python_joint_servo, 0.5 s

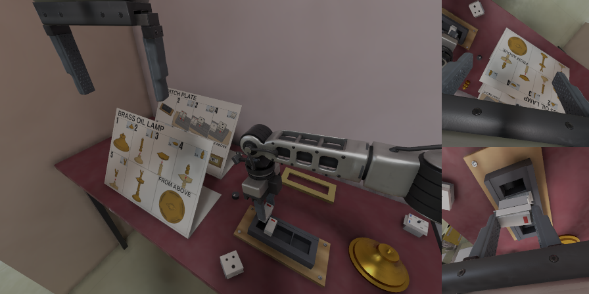R joints 82 8 -96 74 -96 96 3, 448 -38 113, -11 -24 -97, 90 -43 0, 44. L joints 154 45 -119 104 135 -100 51, 346 208 460, 0 0 -100, 0 100 0, 110. Torso joints 456. Base. Head 12 36. Camera 125 19 544, 79 17 -59, 21 -98 0
right.servo_j([1.423, 0.138, -1.681, 1.299, -1.668, 1.672, 0.055])
right.gripper.move(0.044)
left.servo_j([2.682, 0.777, -2.086, 1.809, 2.359, -1.741, 0.896])
left.gripper.move(0.110)
torso.move(0.456)
base.move(0.000, 0.000, 0.000)
head.move(0.212, 0.633)

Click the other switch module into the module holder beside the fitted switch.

right.servo_j([1.402, 0.120, -1.708, 1.279, -1.703, 1.635, -0.046])
right.gripper.move(0.034)
